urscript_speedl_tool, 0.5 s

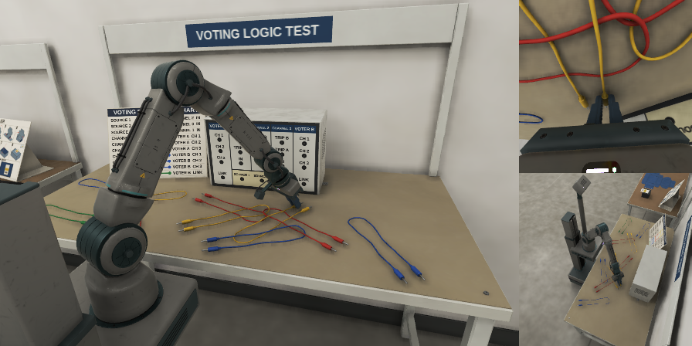R 102 529 981, 40 86 31, -61 0 79, 11. Base. Camera 544, -2 39 92, 100 4 0

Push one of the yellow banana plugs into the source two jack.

speedl(in_tool([-0.024, 0.017, -0.078, -0.05, 0.00, -0.08]), a=5)
rq_move(255)
set_base([0.001, 0.000, 0.003])
